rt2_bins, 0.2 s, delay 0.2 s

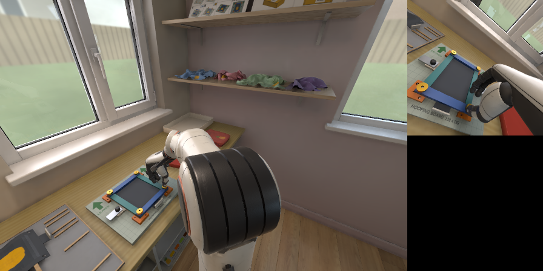R 561 -127 889, 0 0 -100, 98 20 0, 35, tips 18 36 177, 34 92 178, 9 93 178, -14 57 94, -30 55 84. Base. Camera 8 94 1452, 64 -59 -49, -68 -73 0

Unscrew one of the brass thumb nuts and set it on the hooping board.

0 127 128 120 128 128 128 197 128 128 128 128 128 128 128 128 128 128 128 128 128 128 128 128 128 128
